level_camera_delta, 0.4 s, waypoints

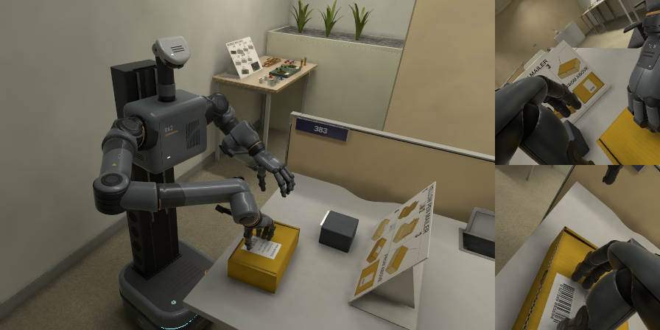R 64 784 892, 0 100 0, 56 0 83, 53, tips 17 11 124, 27 81 125, 6 82 125, -16 81 121. L 123 663 1011, 23 96 -16, -73 28 63, 80, tips 17 1 124, 28 -95 125, 6 -95 125, -17 -95 121. Base. Camera 875, 2 49 87, 100 -5 0

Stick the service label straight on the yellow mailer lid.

R490460470500500500527t500486500i502514500m500514500r499514500 L499501500500500500499t500500500i500500500m500500500r500500500 B500500500
